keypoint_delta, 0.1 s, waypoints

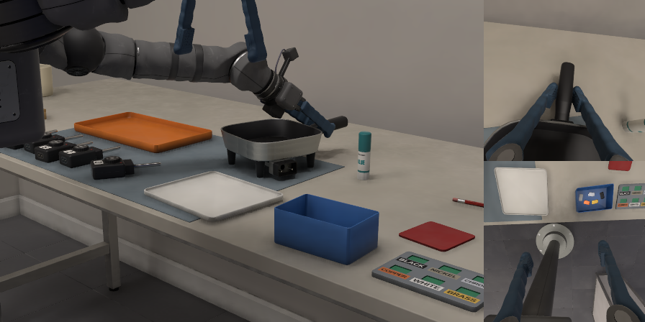R -35 143 1065, 0 100 0, 80 0 -60, 124. L 174 384 1560, 70 61 37, 52 -7 -85, 27. Camera 449, 0 28 96, 100 1 0

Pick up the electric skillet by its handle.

L480470506473501547496497499
